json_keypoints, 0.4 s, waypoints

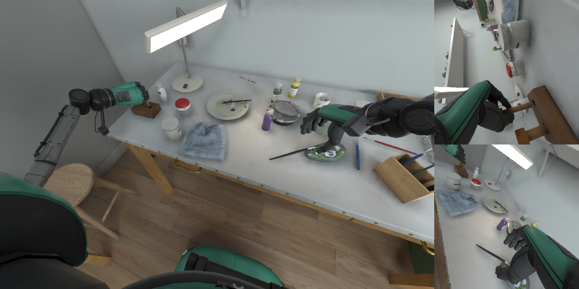R 485 -117 145, 0 10 -99, 84 54 6, 50, tips 15 14 124, 21 79 125, 4 79 125, -12 80 122, -27 82 109. L 590 494 100, 85 24 -48, -29 95 -4, 2, tips 15 -33 124, 17 -55 126, 7 -45 63, -10 -43 56, -22 -42 51. Base. Camera 145 25 506, 56 22 -80, 30 -95 -5
{"right": {"points": [484.9, -129.6, 264.6, 455.6, -136.1, 143.3, 514.1, -98.4, 147.1], "thumb": [15.1, 14.4, 124.2], "index": [21.0, 79.1, 125.3], "middle": [4.1, 79.0, 125.2], "ring": [-12.4, 80.2, 121.7], "little": [-27.3, 81.8, 109.3]}, "left": {"points": [488.8, 465.0, 157.0, 587.1, 504.4, 99.5, 593.5, 483.6, 100.3], "thumb": [15.1, -33.1, 124.0], "index": [16.6, -54.9, 125.7], "middle": [6.5, -44.7, 62.9], "ring": [-9.9, -43.0, 56.3], "little": [-21.8, -41.5, 50.9]}, "base": [0.0, 0.0, 0.000]}

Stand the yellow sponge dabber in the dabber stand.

{"right": {"points": [485.1, -129.8, 264.4, 455.9, -136.3, 143.1, 514.3, -98.7, 146.9], "thumb": [15.0, 14.5, 124.1], "index": [21.0, 79.1, 125.1], "middle": [4.1, 79.8, 124.9], "ring": [-12.4, 80.0, 121.7], "little": [-27.2, 81.7, 109.3]}, "left": {"points": [489.7, 463.3, 146.5, 588.3, 501.8, 89.0, 594.2, 482.7, 89.8], "thumb": [16.1, -44.6, 120.4], "index": [18.1, -43.4, 121.4], "middle": [6.5, -44.2, 63.1], "ring": [-10.0, -43.2, 56.2], "little": [-21.4, -41.6, 50.8]}, "base": [0.0, 0.1, 0.000]}
